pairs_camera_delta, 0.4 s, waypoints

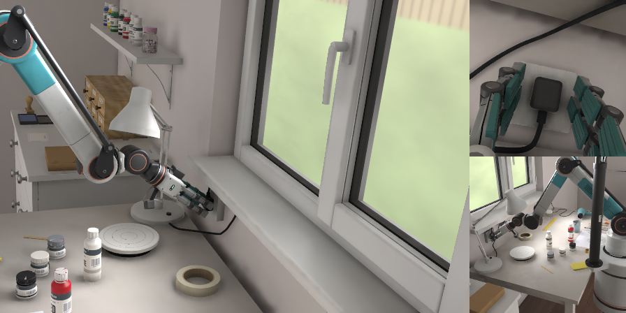R -100 136 1719, 68 50 53, -40 -34 85, 60. Camera 809, 9 -94 -33

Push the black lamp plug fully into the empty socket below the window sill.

position x=-43 y=+2 z=-19
